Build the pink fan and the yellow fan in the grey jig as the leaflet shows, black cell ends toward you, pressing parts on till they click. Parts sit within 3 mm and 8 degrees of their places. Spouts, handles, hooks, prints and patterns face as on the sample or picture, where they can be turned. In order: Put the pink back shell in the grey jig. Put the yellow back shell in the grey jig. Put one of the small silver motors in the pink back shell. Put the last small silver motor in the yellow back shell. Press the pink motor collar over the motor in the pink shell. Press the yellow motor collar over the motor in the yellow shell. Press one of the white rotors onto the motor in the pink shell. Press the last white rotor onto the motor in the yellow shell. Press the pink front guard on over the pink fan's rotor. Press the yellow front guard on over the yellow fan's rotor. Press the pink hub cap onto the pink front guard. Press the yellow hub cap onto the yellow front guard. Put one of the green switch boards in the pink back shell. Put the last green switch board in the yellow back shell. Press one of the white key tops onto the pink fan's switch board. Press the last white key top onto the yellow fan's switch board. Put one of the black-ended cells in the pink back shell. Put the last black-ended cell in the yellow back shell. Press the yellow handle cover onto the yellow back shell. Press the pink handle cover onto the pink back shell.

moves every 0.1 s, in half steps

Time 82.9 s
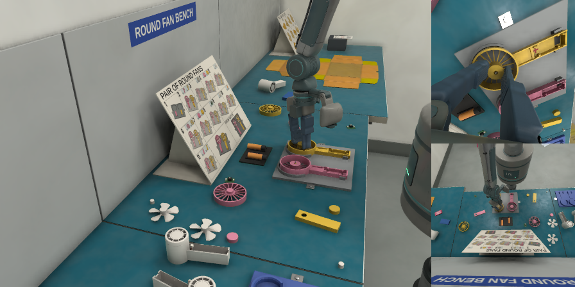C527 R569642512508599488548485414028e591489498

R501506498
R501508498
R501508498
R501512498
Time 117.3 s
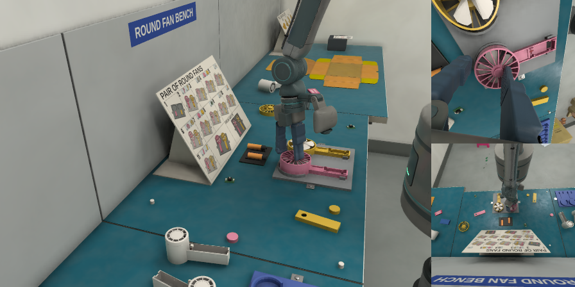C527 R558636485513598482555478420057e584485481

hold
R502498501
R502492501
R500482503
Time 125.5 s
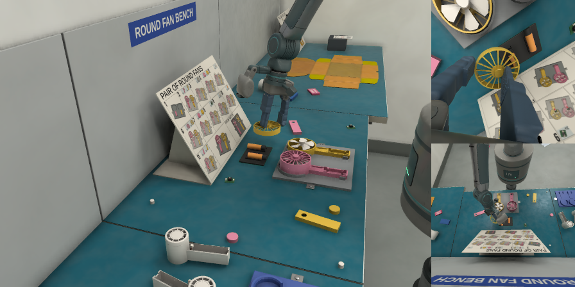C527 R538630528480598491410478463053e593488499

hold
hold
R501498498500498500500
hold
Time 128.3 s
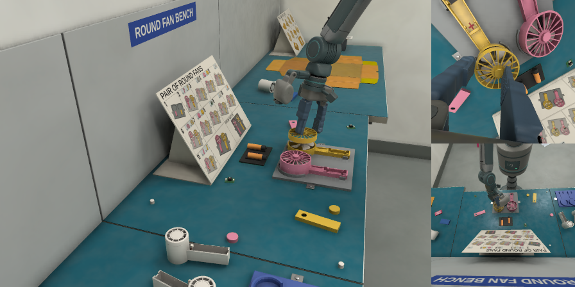C527 R564631514480598491410478462053e619488486

R504518495
R502516496
R501510498
R501504498
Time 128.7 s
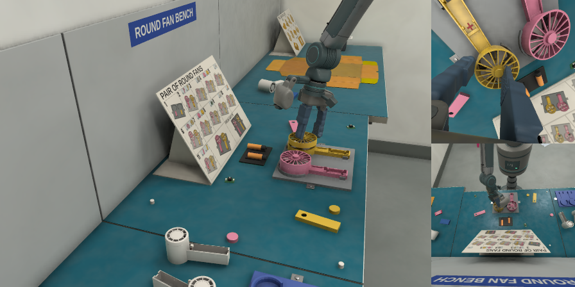C527 R564634514480598491410478462053e618491487

R501504498
R502506496
R501506498
R503506499
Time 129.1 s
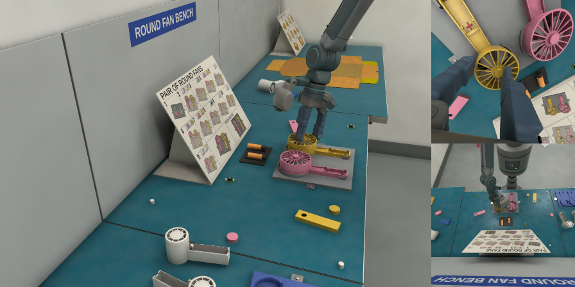C527 R564636514480598491410478462053e618492487

R503506499
R503508497
R502510496
R502514496
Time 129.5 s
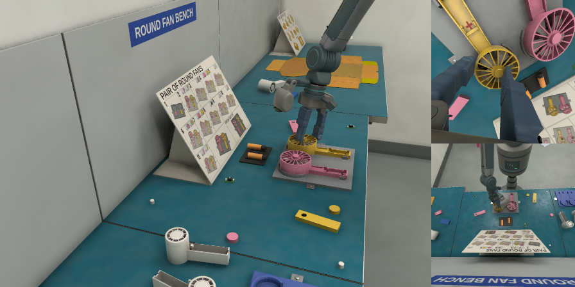C527 R565636514480598491410478462052e617492487

R502518496
R502522496
R502524496500498500500
hold
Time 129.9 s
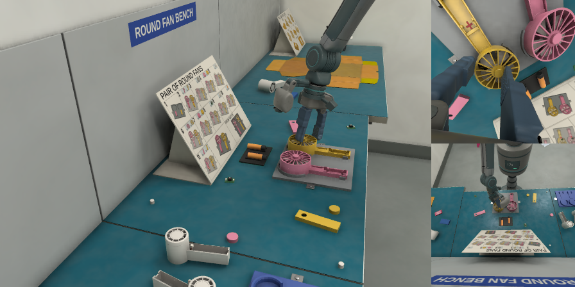C527 R565636514480598491410478462052e617493487

hold
R502512496
R501502498
R501500498
hold
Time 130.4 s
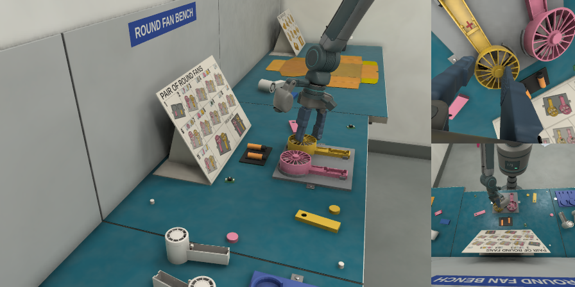C527 R564636514480598491410478462053e617492487

R503500497
hold
R503500497500500500510
R503500497500500500505
hold
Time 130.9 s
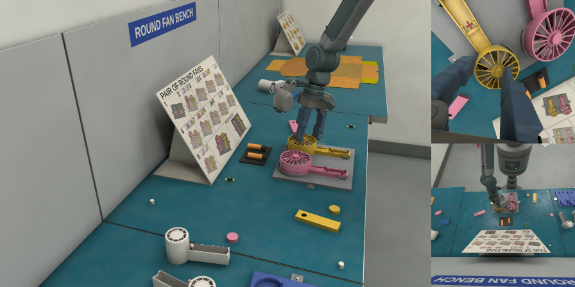C527 R564636514480598491410479461061e617492487

hold
R503498497
R503494497
R502484496
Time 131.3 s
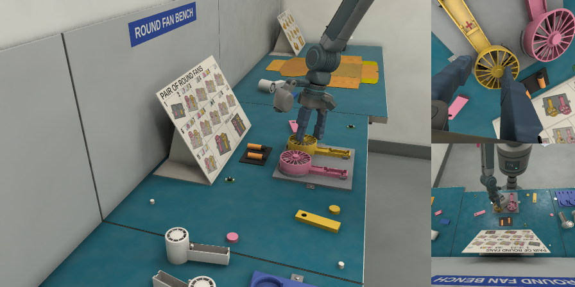C527 R565636514480598491410478461058e617492487

R499462493
R494442484500502500500
R477432462500504500500
R464436437500506500475
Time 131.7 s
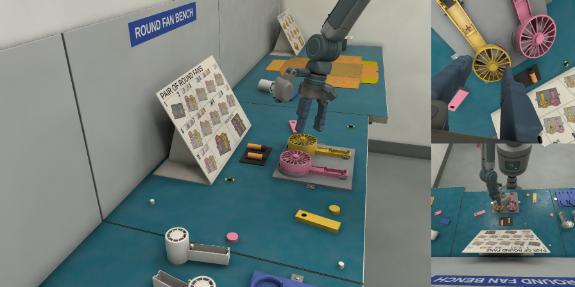C527 R563626511480598491410478463058e620485482

R453448420501508498500
R449460413501510498500
R447470409501510498500
R446476408500510500500
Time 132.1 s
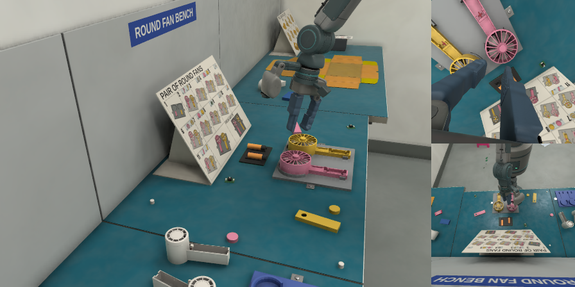C527 R552618493481598494407480469033e617479469

R447482408498510499500
R448486408498510499500
R446490409500510500500
R445494408500510500500
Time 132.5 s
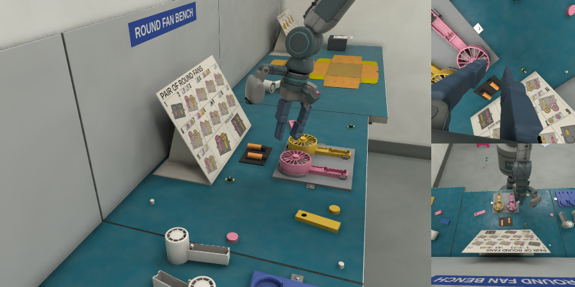C527 R541615474481598495405481476033e612478457

R446498407500510500500
R446502409500510500500
R446504408498508500500
R447508410498508500500
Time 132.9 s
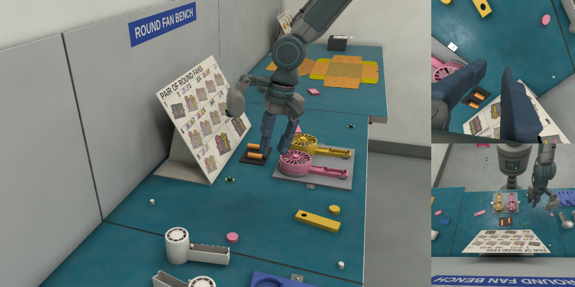C527 R530615457482598497403482482033e606482446

R447512411500510500500
R448518410500510500500
R449524411500510500500
R451530415498510500500
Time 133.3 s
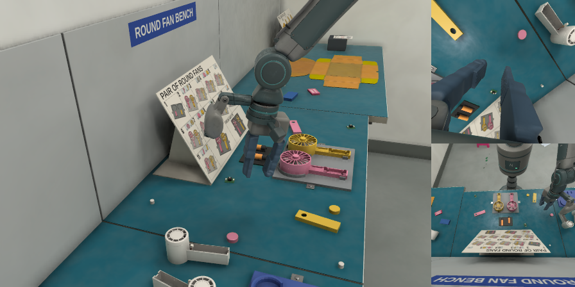C527 R517620435483599499402483490033e598490435

R453538416498508500500
R455546422500508500500
R461558433500508500500
R471566448
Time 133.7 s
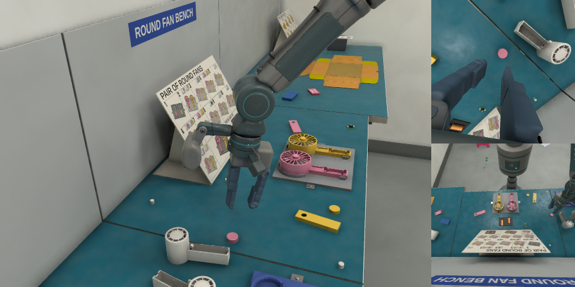C527 R508630419485599500401485496033e591504425

R483558471
R494540490500502502500
R500516500
hold
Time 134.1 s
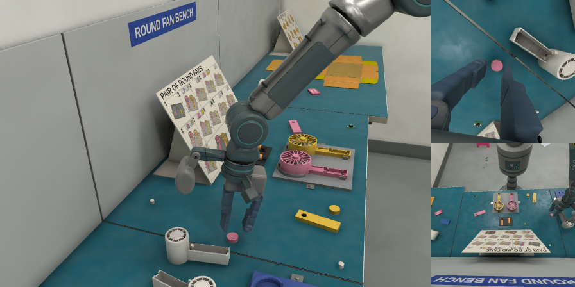C527 R505640415485599500401485497033e587513423

hold
hold
hold
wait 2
R502502500
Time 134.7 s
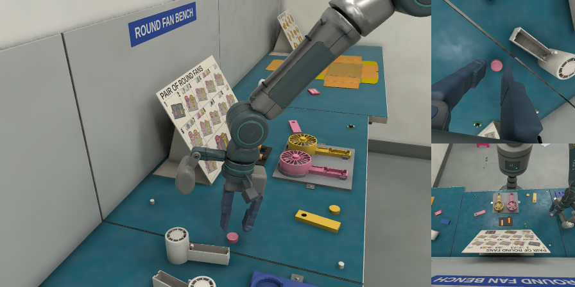C527 R505640415484599500401484497033e587513423

R498510498
R498518498
R498520498
R500520500
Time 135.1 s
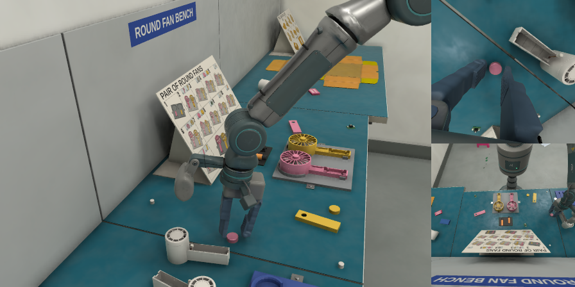C527 R504644414484599500401484497033e586516422

R500518500
R502514502
R504508500
R504502500
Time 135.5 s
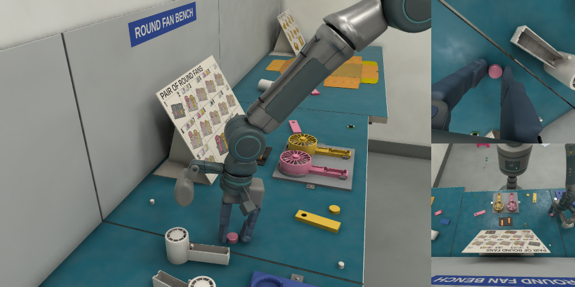C527 R504647415484599500401484497033e585519422

hold
R502498502498500500496
R502498502
hold
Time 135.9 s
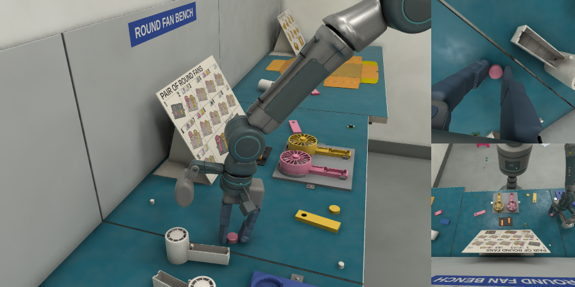C527 R504648415484599499401484498029e585519423

R502498500
R502498500500498502490
hold
R504496500500500500500
